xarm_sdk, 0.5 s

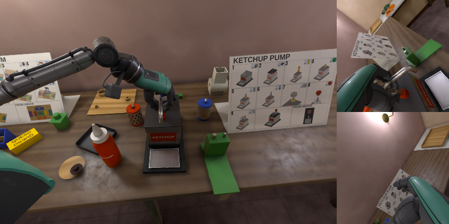R 421 -265 584, 45 82 -37, 79 -55 -26, 96, tips 15 -12 123, 21 106 124, 4 106 125, -13 107 122, -28 104 102. L 439 199 193, 14 5 -99, -47 88 -2, 11, tips 14 -34 124, 24 -59 125, 6 -60 125, -10 -43 56, -22 -42 51. Base. Head 22 39. Camera 124 32 520, 65 29 -70, 37 -93 -4
right.set_servo_cartesian([421.2, -264.7, 584.1, -145.2, -63.3, 23.4])
right.set_gripper_position(850)
right.move_thumb(14.9, -12.0, 123.1)
right.move_index(21.1, 105.6, 124.2)
right.move_middle(3.9, 106.3, 125.3)
right.move_ring(-12.5, 106.7, 121.6)
right.move_little(-28.1, 104.4, 102.2)
left.set_servo_cartesian([439.4, 198.6, 193.0, -178.7, 8.3, -151.9])
left.set_gripper_position(95)
left.move_thumb(14.5, -33.5, 124.1)
left.move_index(23.9, -58.6, 125.4)
left.move_middle(5.6, -59.9, 124.6)
left.move_ring(-10.1, -42.9, 56.2)
left.move_little(-22.3, -41.6, 50.6)
base.move(0.0, 0.0, 0.0)
head.move(22.1, 39.1)

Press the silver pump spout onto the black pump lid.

left.set_servo_cartesian([439.7, 198.4, 181.3, -178.7, 8.3, -152.0])
left.set_gripper_position(0)
left.move_thumb(19.2, -60.6, 113.1)
left.move_index(20.9, -43.7, 119.4)
left.move_middle(5.3, -47.1, 118.4)
left.move_ring(-10.1, -42.7, 56.5)
left.move_little(-22.0, -41.6, 50.4)
base.move(0.1, 0.0, 0.0)
